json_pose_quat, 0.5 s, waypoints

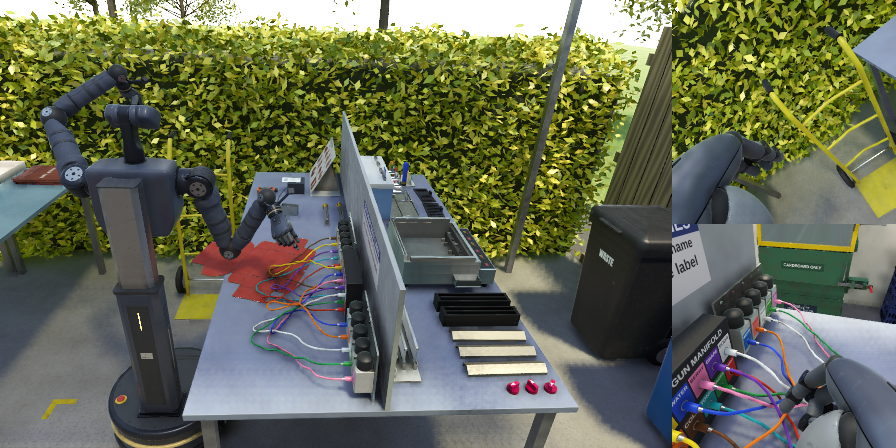R -38 -599 232, -2 -58 -81, -100 3 0, 25, tips 15 19 124, 15 75 125, 6 43 74, -10 40 66, -21 40 59. L 532 143 588, 0 0 -100, -100 0 0, 96, tips 15 12 123, 21 -106 124, 4 -106 125, -13 -107 122, -28 -104 102. Base. Camera -1543 -630 1081, 89 -7 -45, -6 -100 4
{"right": {"position": [-0.038, -0.599, 0.232], "rotation": [0.218, 0.662, -0.684, 0.213], "gripper": 0.025, "thumb": [0.015, 0.019, 0.124], "index": [0.015, 0.075, 0.125], "middle": [0.006, 0.043, 0.074], "ring": [-0.010, 0.040, 0.066], "little": [-0.021, 0.040, 0.059]}, "left": {"position": [0.532, 0.143, 0.588], "rotation": [0.000, 0.707, -0.707, 0.000], "gripper": 0.096, "thumb": [0.015, 0.012, 0.123], "index": [0.021, -0.106, 0.124], "middle": [0.004, -0.106, 0.125], "ring": [-0.013, -0.107, 0.122], "little": [-0.028, -0.104, 0.102]}, "base": [0.000, 0.000, 0.000]}

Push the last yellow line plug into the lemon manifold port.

{"right": {"position": [-0.038, -0.578, 0.244], "rotation": [0.218, 0.662, -0.685, 0.211], "thumb": [0.015, 0.020, 0.124], "ring": [-0.010, 0.041, 0.065], "little": [-0.021, 0.040, 0.060]}, "left": {"position": [0.531, 0.142, 0.589]}}
